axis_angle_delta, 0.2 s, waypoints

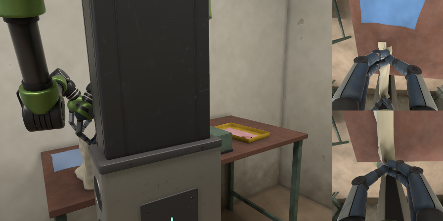R 355 61 192, 0 -1 -100, 13 -99 1, 0, tips 0 -7 143, 12 6 144, -12 6 145. L 549 74 192, -1 1 -100, 6 -100 -1, 0, tips 0 3 142, 12 -4 145, -12 -4 145. Base. Camera -555 184 474, 88 -43 -20, -44 -90 -4

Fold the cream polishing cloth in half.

right position: 0.1 -0.8 -0.8; rotation: -0.61 -0.79 0.01 0.1; gripper: 0.0; thumb: 0.0 0.9 -0.5; index: 0.0 -0.6 -0.3; middle: 0.0 -0.8 -0.3
left position: 0.1 -0.8 -0.9; rotation: -0.78 -0.62 -0.04 0.5; gripper: 0.0; thumb: 0.0 -0.8 -0.4; index: 0.0 0.7 -0.3; middle: 0.0 0.7 -0.3
base: 0.0 0.0 0.0
